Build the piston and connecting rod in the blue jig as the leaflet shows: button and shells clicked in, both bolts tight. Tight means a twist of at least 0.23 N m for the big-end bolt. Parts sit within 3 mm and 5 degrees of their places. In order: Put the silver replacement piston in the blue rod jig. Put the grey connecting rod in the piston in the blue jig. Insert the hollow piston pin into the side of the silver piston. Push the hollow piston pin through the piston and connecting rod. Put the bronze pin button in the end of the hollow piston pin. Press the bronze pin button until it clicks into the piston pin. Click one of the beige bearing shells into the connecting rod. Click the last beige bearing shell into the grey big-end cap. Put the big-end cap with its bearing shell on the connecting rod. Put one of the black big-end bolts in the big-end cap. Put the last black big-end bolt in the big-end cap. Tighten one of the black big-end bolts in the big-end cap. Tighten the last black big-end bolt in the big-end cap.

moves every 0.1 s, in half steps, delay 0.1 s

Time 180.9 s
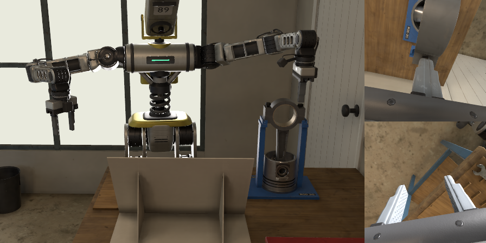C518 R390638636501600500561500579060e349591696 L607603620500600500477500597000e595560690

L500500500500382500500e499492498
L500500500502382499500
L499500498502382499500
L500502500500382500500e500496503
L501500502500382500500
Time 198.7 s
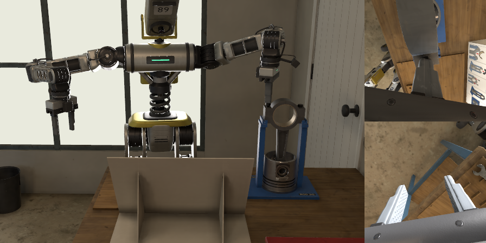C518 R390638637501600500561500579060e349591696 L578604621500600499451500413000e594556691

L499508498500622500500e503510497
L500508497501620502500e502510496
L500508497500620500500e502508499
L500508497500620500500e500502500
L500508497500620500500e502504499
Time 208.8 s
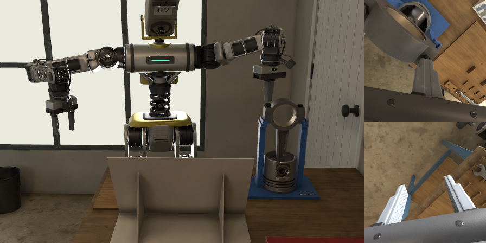C518 R390638636501600500561500579060e349591696 L578603621499600500417499444000e594556691

L500500500500382500500
L500500500500382500500e496490501
L500500500501382502500
L500500500501382502500
L500504500500382500500e496488501
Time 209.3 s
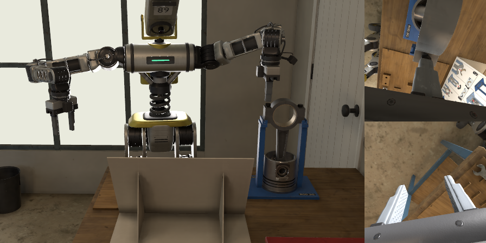C518 R390638636501600500561500579060e349591696 L578603621499600500514500401000e593553691

L500506500500386500500
L500512500500406500500
L500516500500440500500
L500512500500514500500
L500510500500582500500e503506500
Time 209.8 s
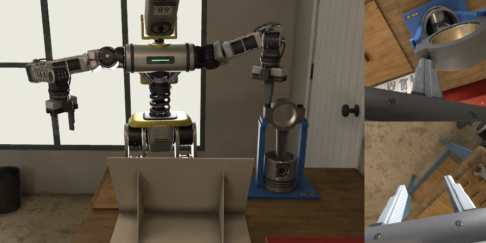C518 R390638637501600500561500579060e349591696 L578605621500600499580500439000e592552691

L500510500500614500500e503508497
L500510500500620500500e505512496
L499510498500622500500e504512499
L499510498500622500500e503512497
L499510498500622500500e505516496
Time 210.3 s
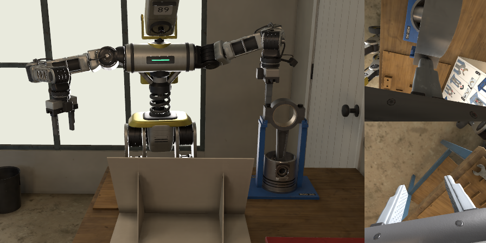C518 R390638637501600500561500579060e349591696 L578605621500600499488499401000e593554691

L499510498500620500500e505514496
L499510498500620500500e503510497
L499510498500622500500e503510497
L499510498501622502500e503510497
L499510498501622502500e503510497
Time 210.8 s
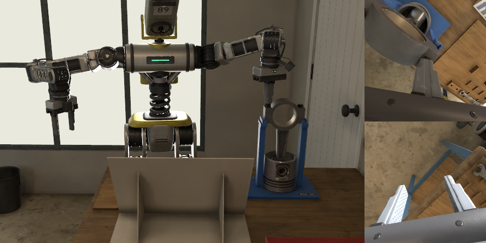C518 R390638637501600500561500579060e349591696 L578605621500600499406500467000e594556691

L499510498500620500500e503512497
L499510498500620500500e503512500
L499510498500622500500e503510500
L496510498500622500500e503508500
L496510498500620500500e503510497
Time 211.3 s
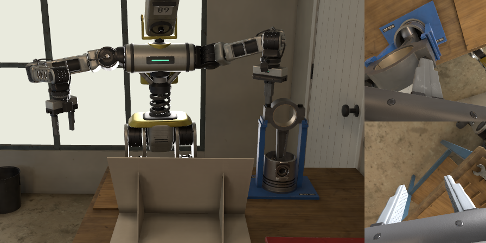C518 R390638637501600500561500579060e349591696 L578605621500600499437501578000e594558691

L496510498501622502500e503514497
L499510498501622502500e503510500
L499510498500620500500e503510500
L499510498500620500500e502508499
L499510498500622500500e503510500
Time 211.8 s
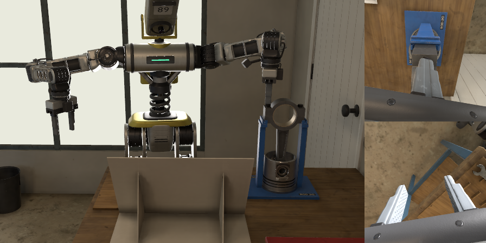C518 R390638637501600500561500579060e349591696 L578605621500600500531500595000e595560690

L499510498500622500500e503508500
L499510498500622500500e503508500
L497510500501622502500e502508499
L497510500501612502500e502508499
L497510500500572500500
